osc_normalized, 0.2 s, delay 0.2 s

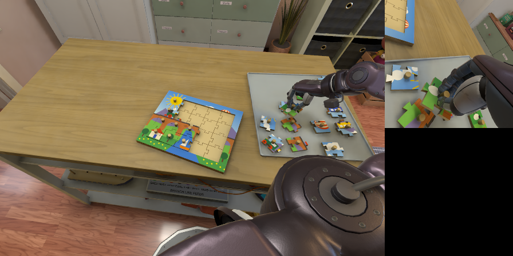R 260 -539 81, 1 1 -100, 100 -3 1, 5, tips 13 30 104, 21 46 106, 5 48 105, -8 35 51, -18 34 46. Base. Head -34 55. Camera 109 -44 534, 47 -32 -82, -57 -82 0

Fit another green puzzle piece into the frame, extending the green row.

[0.037, 0.138, 0.003, 0.000, -0.005, 0.231, 1.00, 0.000, 0.000, 0.000, 0.000, 0.000, 0.000, 0.000, 0.000, 0.000, 0.000, 0.000, 0.000, 0.000, 0.000, 0.000, 0.000, 0.000, 0.000, 0.000, 0.000]
